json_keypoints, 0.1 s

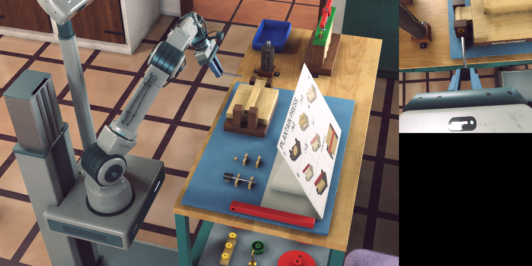R 262 598 81, 47 0 -88, 1 -100 0, 20. Base. Camera 813 -1171 1398, -26 71 -66, 95 31 -4
{"arm": {"points": [205.3, 597.6, 186.9, 261.4, 618.2, 80.9, 261.8, 577.8, 80.9]}, "base": [0.0, 0.0, 0.000]}

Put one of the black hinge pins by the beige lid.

{"arm": {"points": [211.2, 603.0, 181.1, 268.3, 613.2, 75.6, 268.5, 593.2, 75.6]}, "base": [-0.1, 0.0, 0.000]}
